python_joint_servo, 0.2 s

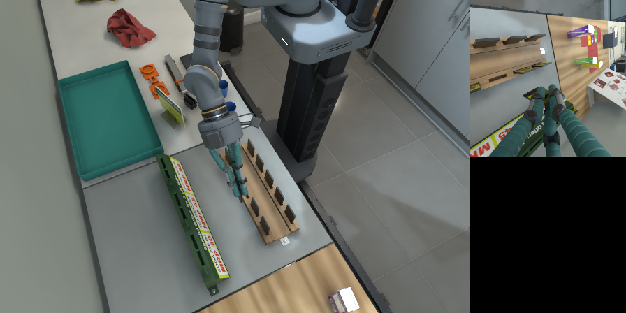R joints 14 -62 52 97 87 32 -78, 476 460 1003, -1 68 -73, -50 63 59, 10. Torso joints 873. Camera 632 765 1722, -22 -48 -85, -91 42 0
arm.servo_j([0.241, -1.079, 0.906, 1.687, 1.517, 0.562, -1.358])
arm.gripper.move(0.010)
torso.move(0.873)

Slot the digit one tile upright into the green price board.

arm.servo_j([0.043, -0.826, 0.955, 1.537, 1.295, 0.593, -1.170])
arm.gripper.move(0.000)
